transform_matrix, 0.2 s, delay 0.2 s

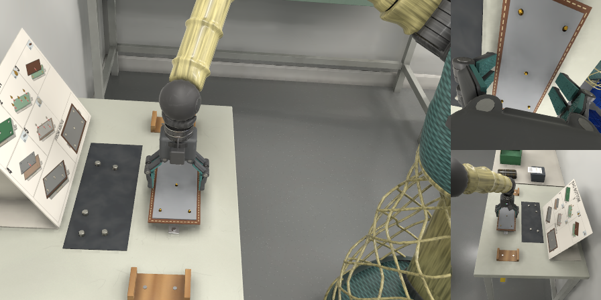R 749 -269 46, 0 0 -100, -90 43 0, 106. Base. Camera 1141 586 918, -40 -66 -63, -89 45 9
matrix: -0.433 -0.901 0.003 0.749 -0.901 0.433 0.000 -0.269 -0.001 -0.003 -1.000 0.046; gripper: 0.106
base: 0.000 0.000 0.000

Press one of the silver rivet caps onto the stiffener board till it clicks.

matrix: -0.434 -0.901 0.004 0.785 -0.901 0.434 0.001 -0.259 -0.003 -0.003 -1.000 0.063; gripper: 0.063
